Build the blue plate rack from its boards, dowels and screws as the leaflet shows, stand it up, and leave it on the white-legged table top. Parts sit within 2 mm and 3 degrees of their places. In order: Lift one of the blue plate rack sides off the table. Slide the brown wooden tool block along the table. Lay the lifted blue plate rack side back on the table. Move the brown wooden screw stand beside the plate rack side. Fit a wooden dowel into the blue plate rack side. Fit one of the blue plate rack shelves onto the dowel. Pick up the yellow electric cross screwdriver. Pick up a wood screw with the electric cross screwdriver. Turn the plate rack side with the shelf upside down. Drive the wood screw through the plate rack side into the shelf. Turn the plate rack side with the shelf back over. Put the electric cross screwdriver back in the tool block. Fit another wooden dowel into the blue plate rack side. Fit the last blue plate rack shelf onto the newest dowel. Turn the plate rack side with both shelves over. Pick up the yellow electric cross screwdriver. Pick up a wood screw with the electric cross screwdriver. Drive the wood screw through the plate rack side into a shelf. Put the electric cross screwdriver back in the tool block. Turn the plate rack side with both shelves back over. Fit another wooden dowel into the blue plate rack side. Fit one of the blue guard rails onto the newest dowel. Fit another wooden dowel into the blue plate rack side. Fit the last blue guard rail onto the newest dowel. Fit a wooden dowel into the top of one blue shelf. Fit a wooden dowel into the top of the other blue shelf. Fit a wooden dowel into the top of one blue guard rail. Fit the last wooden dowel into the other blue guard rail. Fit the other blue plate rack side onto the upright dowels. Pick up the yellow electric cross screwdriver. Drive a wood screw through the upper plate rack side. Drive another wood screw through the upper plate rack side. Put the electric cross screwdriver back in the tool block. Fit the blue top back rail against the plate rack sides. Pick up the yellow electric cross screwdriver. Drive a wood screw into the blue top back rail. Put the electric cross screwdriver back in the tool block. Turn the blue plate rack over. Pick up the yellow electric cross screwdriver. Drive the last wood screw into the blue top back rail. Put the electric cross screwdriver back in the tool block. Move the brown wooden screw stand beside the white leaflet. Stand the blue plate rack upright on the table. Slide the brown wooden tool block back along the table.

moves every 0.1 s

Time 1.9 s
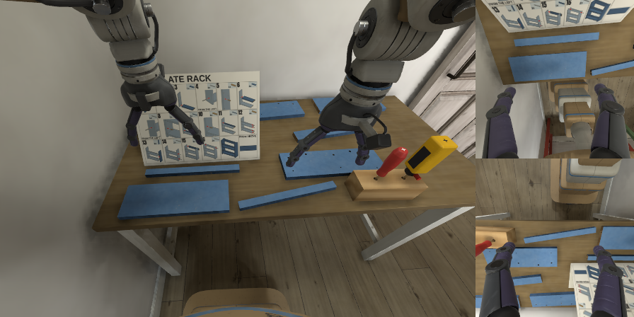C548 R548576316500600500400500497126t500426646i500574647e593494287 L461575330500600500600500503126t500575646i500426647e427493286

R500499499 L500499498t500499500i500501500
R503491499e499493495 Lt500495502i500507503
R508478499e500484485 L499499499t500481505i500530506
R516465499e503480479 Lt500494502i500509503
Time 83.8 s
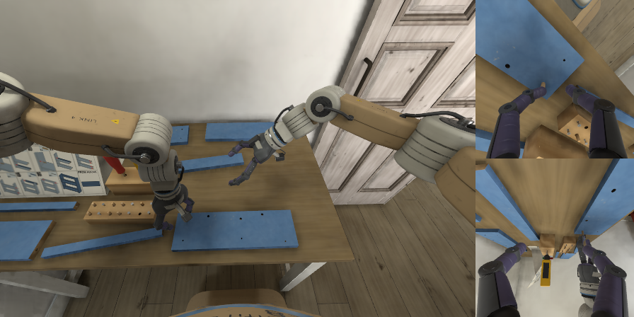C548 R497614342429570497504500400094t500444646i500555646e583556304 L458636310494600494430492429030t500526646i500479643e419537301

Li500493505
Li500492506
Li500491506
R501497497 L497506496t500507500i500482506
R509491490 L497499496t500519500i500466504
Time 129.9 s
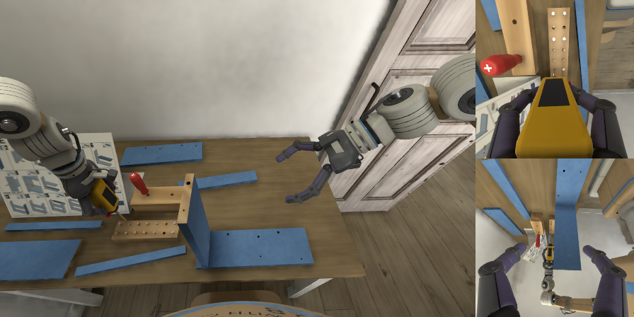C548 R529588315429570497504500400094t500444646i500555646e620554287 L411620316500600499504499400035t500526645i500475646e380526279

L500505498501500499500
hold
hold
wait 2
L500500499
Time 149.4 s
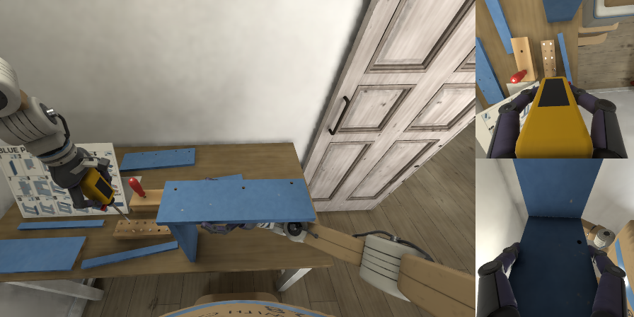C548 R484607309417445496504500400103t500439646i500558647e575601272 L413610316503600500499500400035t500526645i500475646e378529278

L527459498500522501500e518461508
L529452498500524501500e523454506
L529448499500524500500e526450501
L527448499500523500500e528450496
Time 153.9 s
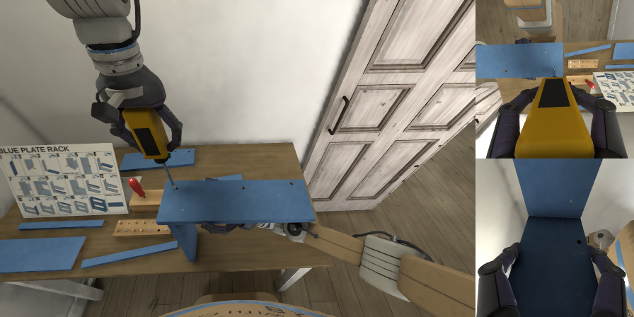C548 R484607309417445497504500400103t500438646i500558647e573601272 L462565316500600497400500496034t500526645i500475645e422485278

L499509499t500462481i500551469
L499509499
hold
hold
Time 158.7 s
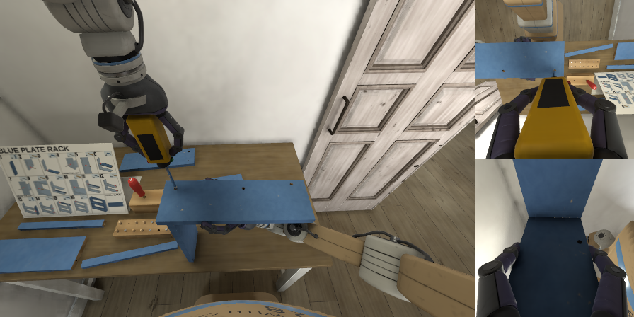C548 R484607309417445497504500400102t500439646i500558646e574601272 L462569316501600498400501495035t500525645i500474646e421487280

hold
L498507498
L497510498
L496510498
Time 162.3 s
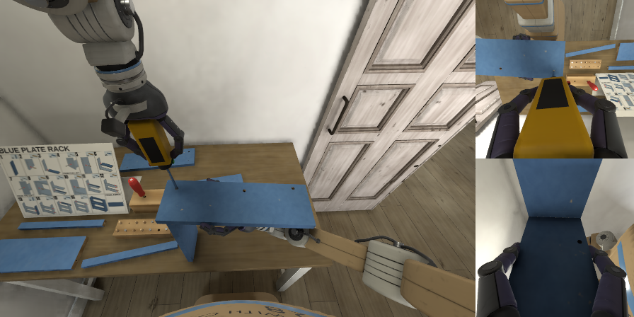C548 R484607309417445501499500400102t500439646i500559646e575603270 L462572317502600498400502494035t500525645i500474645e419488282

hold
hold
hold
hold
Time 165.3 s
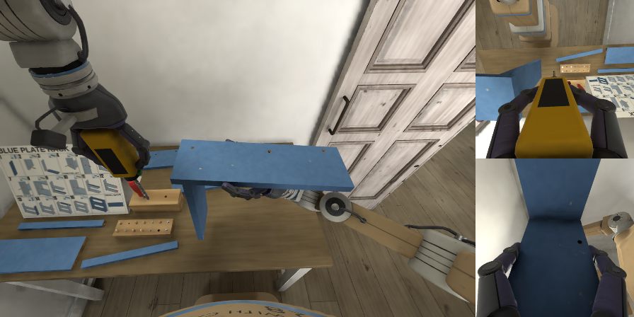C548 R497580317415447501499500400103t500440646i500559646e596596272 L449568308500600498400500496035t500526645i500474646e407485273

hold
B498503500
B492511500
B484521500
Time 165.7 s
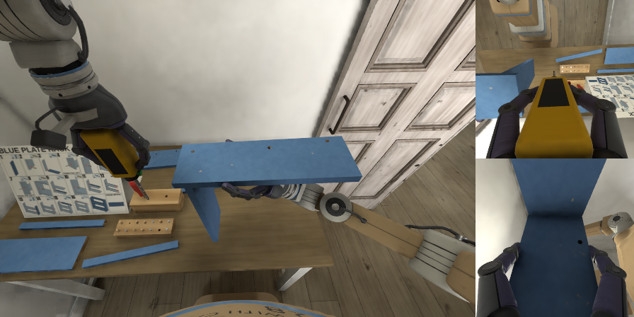C549 R497580317415447501499500400102t500439646i500559646e595596270 L449568307499600497400499496035t500526645i500474646e405485272

B479528500
L494498494 B481527500
B486520501
B493510501
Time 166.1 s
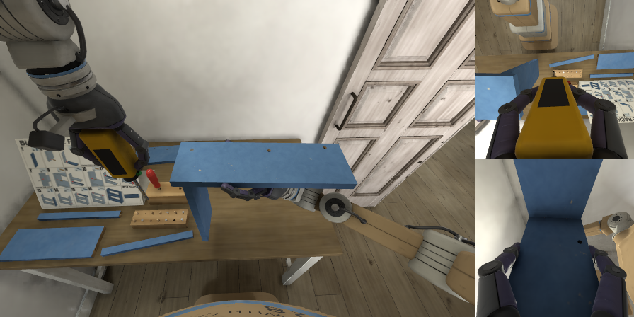C548 R498580317415448501499500400102t500440646i500559646e599596273 L449568308500600498400500496035t500526645i500474646e409485275

hold
hold
hold
hold
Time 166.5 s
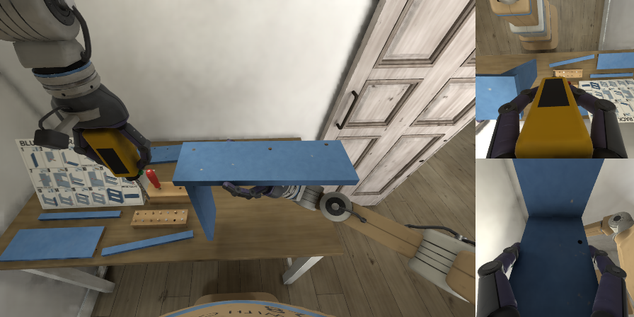C549 R497581318415447501499500400102t500440646i500559646e596596271 L449569308499600497400499496035t500526645i500474646e406485272

hold
hold
hold
hold
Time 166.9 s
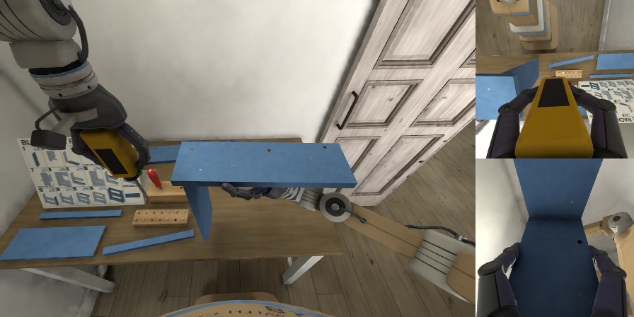C548 R497580317415448501499500400102t500440646i500559646e597596272 L449569308500600498400500496035t500526645i500474646e407485273

hold
hold
R499501498e498505501 L500502498e497513508
R499509498e498513501 L500510498e494529515
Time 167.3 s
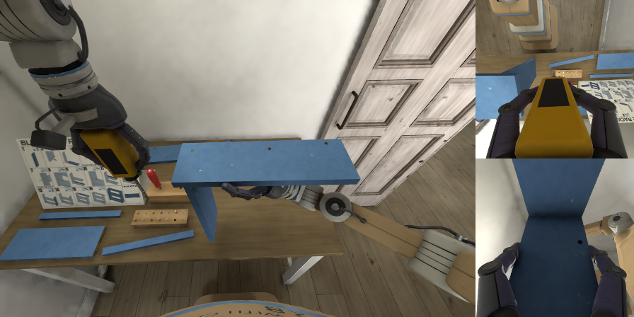C548 R497580317415447501499500400102t500440646i500559646e596596272 L449569308500600498400500496035t500526645i500474646e406487274

R499517499e498520501 L500519499e494539517
R499522499e497523501 L500524499e495543517
R500523499e497522501 L500524498e497539514
R500520498e497521501 L500521498e499531508
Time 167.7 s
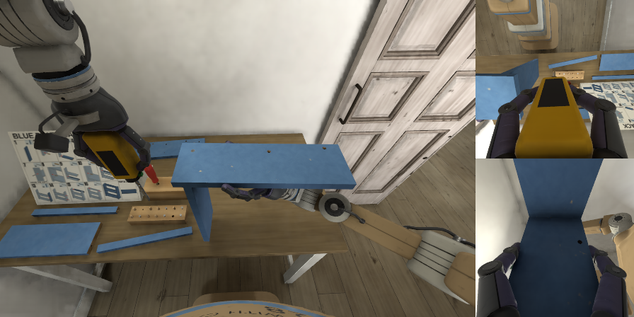C548 R497582317415448501499500400102t500440646i500559646e596597271 L449570308500600498400500496035t500526645i500474646e403495280

R500517498e498520501 L500518497e502523503
R500516498e498520501 L501518498e502520501
R500513498e499520502 L501514498e503518500
R499506499e500515502 L501507499e503512499
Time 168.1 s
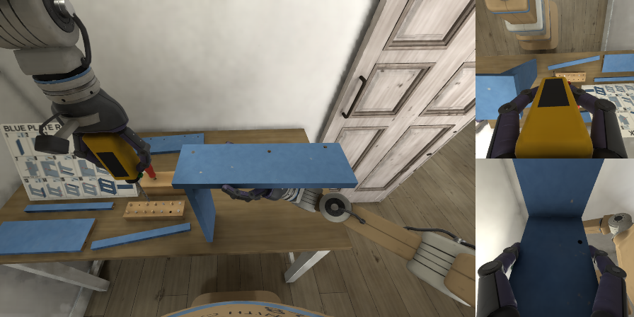C548 R497581317415448501499500400102t500440646i500559646e596597271 L449570307500600498400500496035t500526645i500474646e403495281

hold
hold
hold
hold
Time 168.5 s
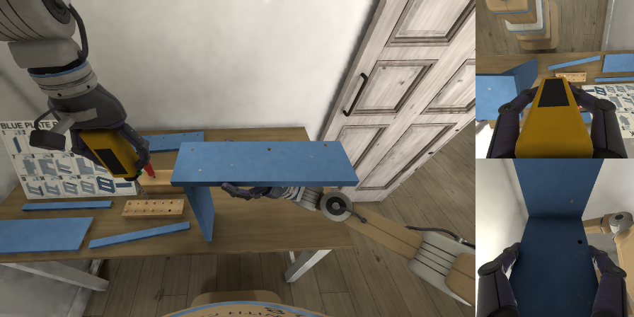C548 R497580317415448501499500400102t500440646i500559646e596597271 L449568307500600498400500496035t500526645i500474646e403495280

R499498501
R499499503 L500498498
R499498502
hold
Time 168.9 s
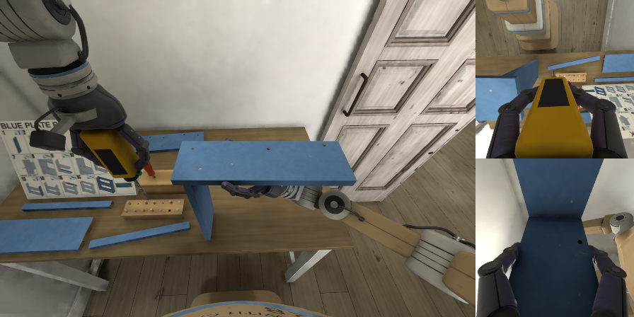C548 R497580318415448501499500400102t500440646i500559646e595597272 L449568307500600498400500496035t500526645i500474646e403495280

hold
hold
R500493499
R500489500499500500500
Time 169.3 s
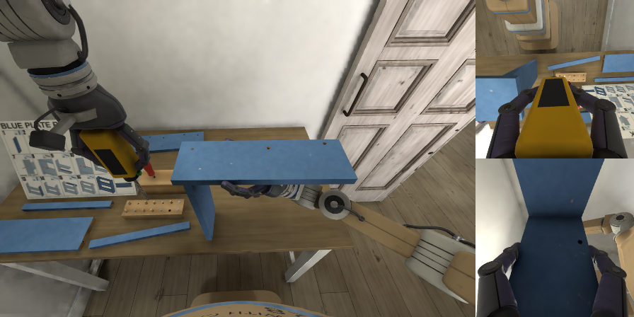C548 R497580318415448501499500400102t500440646i500559646e595596272 L449568307500600498400500496035t500526645i500474646e403495280

R500488504494500500500
R499491509489500500500
R499494512487500501500
R499497514485500501500
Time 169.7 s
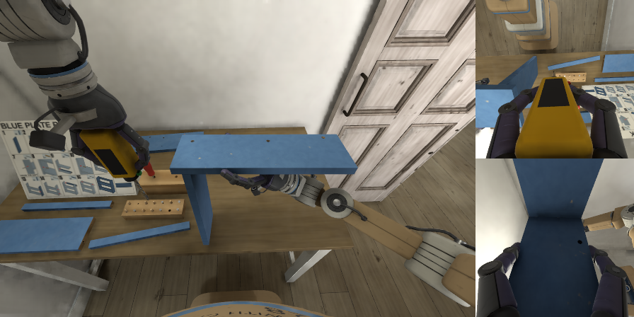C548 R497577322415448508499487401102t500439646i500559646e595597270 L449568307500600498400500496035t500526645i500474646e403495280

R499502519478499500500
R498509523472499500500
R498518526468500501500
R499527527466500501500
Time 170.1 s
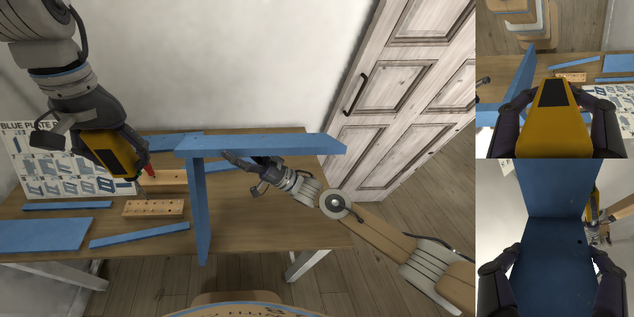C548 R496582333415454526501450413103t500439646i500559646e591601267 L449568307500600498400500496035t500526645i500474646e403495280

R499530525465500500500
R499530522465500500500
R499529518465500500500
R499528515465500500500
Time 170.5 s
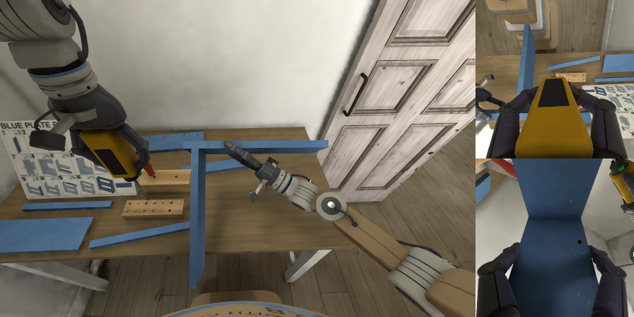C548 R496597343415472544502414449103t500439646i500558646e587603265 L449568307500600498400500496035t500526645i500474646e403495280

R500528511465500499500
R500528508464499499500
R500527503464499500500
R500527499464500499500
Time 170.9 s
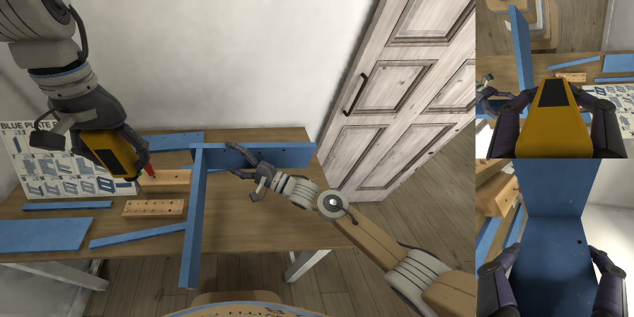C548 R495611348414497551502400497103t500438646i500558646e586604264 L449568307500600498400500496035t500526645i500474646e403495280

R501527495464500499500
R501526491464499499500
R501526487464499499500
R501526484465500499500
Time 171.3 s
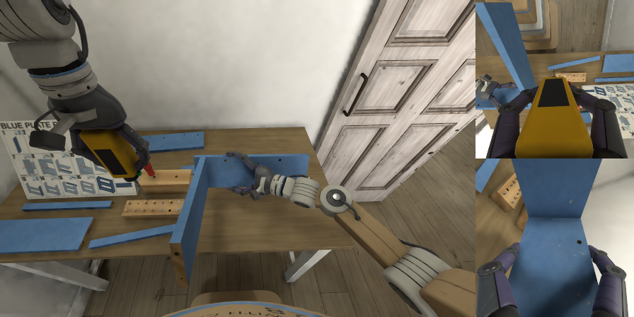C548 R496625344414524545500412547103t500439646i500558646e586603265 L449568307500600498400500496035t500526645i500474646e403495280

R502525480465500499500
R502525477464499499500
R501526474464499499500
R501525473465499499500
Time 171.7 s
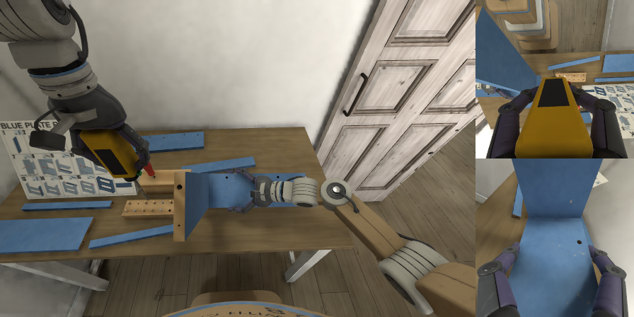C548 R496638335414543527500446584103t500439646i500558646e584602268 L449568307500600498400500496035t500526645i500474646e403495280

R501526472468499499500
R502525476473499499500
R501527480478499499500
R501526485484499499500
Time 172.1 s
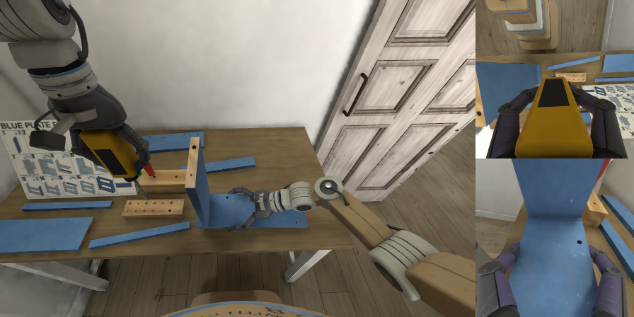C548 R496651324414551507499484599103t500439646i500558646e580600273 L449568307500600498400500496035t500526645i500474646e403495280

R501527487487499499500
R502524489489499499500
R502514492
R501502497498500499500
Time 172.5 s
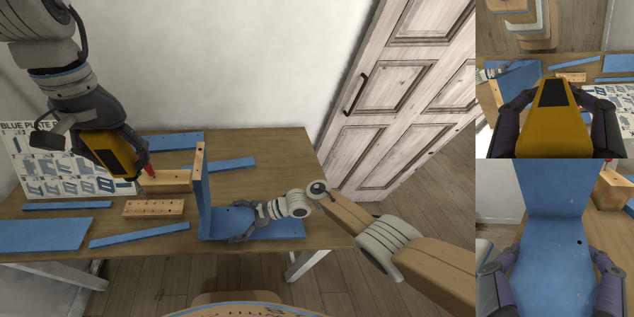C548 R497662320415552498497500600103t500439646i500558646e574596279 L449568307500600498400500496035t500526645i500474646e403495280

hold
R501496499
hold
hold
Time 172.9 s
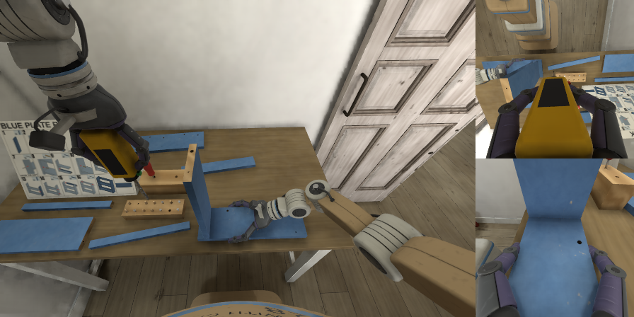C548 R496662320415553498497500600103t500439646i500558646e574596279 L449568307500600498400500496035t500526645i500474646e403495280

R501500498
R501503498501500499500
R501504499
R501503498
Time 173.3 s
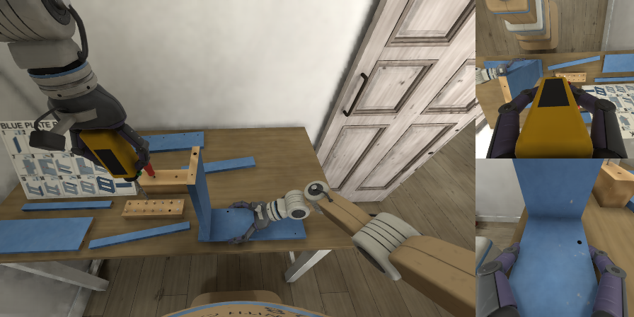C548 R497664320416553498497499600103t500439646i500558646e573596280 L449568307500600498400500496035t500526645i500474646e403495280

R501500499
hold
hold
R501497498
R500499498t500536500i500450493
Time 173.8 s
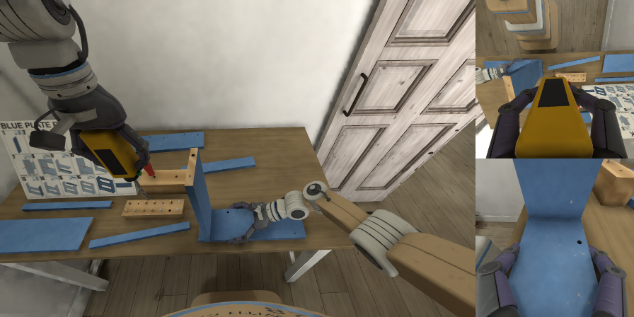C548 R497665320416554498497500600103t500439646i500558646e572595281 L449568307500600498400500496035t500526645i500474646e403495280

Rt500512501i500482501
Rt500499500i500501500
R501499498t500497500i500503500
Rt500495500i500504500
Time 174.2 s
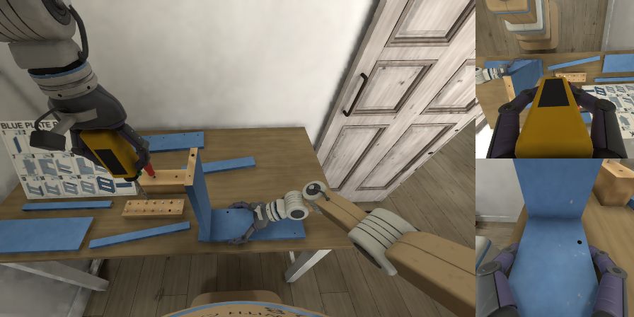C548 R496665320415553498497500600108t500436645i500561646e571594281 L449568307500600498400500496035t500526645i500474646e403495281

Rt500491500i500511500
Rt500494500i500508500
Rt500498500i500504500
Rt500502500i500499500
hold
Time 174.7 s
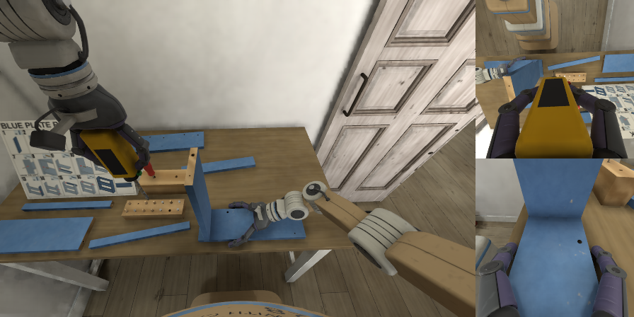C548 R496666320416553498497499600123t500430645i500569646e571594281 L449568307500600498400500496035t500526645i500474646e403495281

hold
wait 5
R500497497
hold
hold
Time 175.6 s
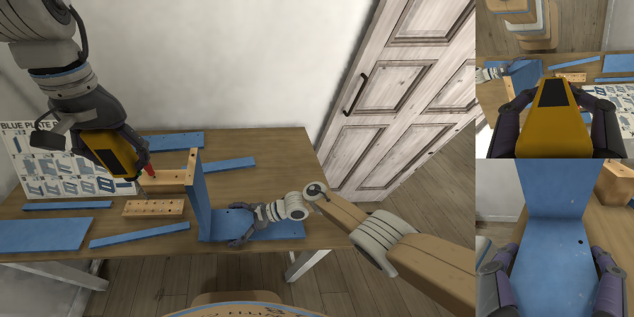C548 R496666320416554498497499600121t500431646i500569646e572595281 L449568307500600498400500496035t500526645i500474646e403495281

hold
R507488499
R514479499
R517477498
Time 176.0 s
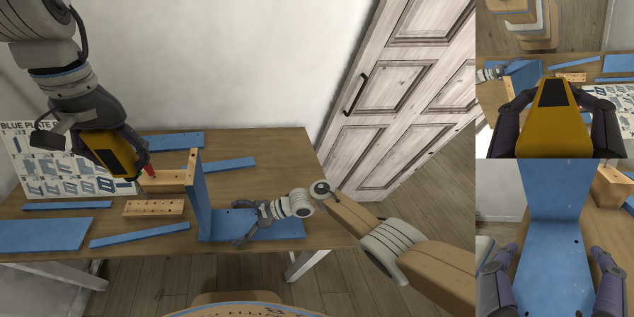C548 R499661320416554498498499600121t500431646i500569646e577597278 L449569307500600498400500496035t500526645i500474646e403495280

R517477498500500501500
R517477499
R515478499
R509486498
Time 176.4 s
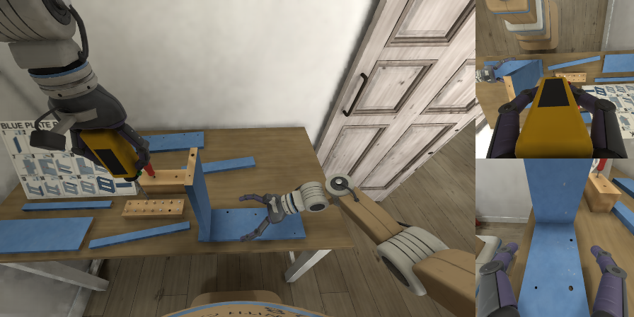C548 R507652320416554499498499600121t500431646i500569646e584599274 L449568307500600498400500496035t500526645i500474646e403495281

R504493498
hold
hold
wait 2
R499499499
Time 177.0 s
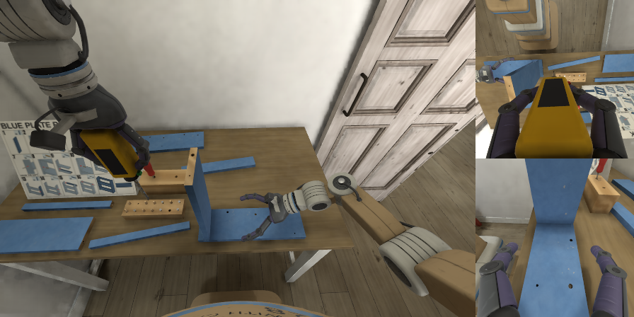C548 R507651320415553498498499600121t500431646i500569646e585598274 L449568307500600498400500496035t500526645i500474646e403495281

R499499500
hold
hold
hold
B503497500
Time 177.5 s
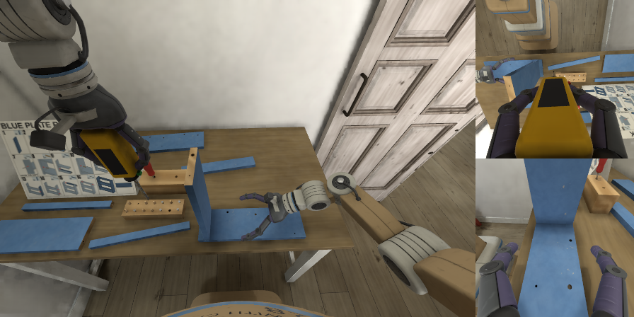C548 R507651320415553498497499600121t500431646i500569646e585598274 L449568307500600498400500496035t500526645i500474646e403495281

B511489501
B520479501
B525474501
B524475501
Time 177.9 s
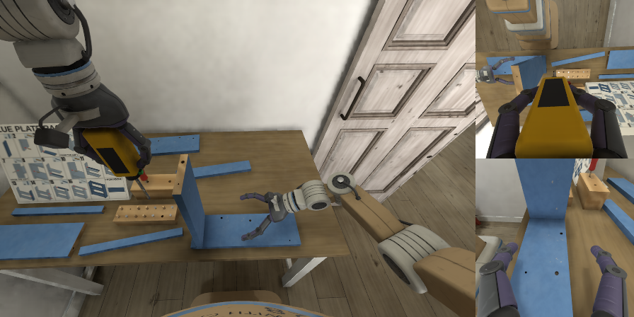C548 R507651321415553498498499600121t500431646i500569646e586598275 L449569308500600498400500496035t500526645i500474646e405495282

B518481501
hold
hold
hold
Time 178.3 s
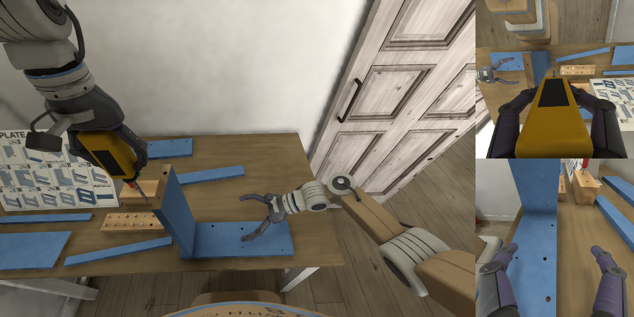C548 R506651319415553498497499600121t500431646i500569646e584599273 L448568307500600498400500496035t500526645i500474646e402495279

hold
hold
hold
hold
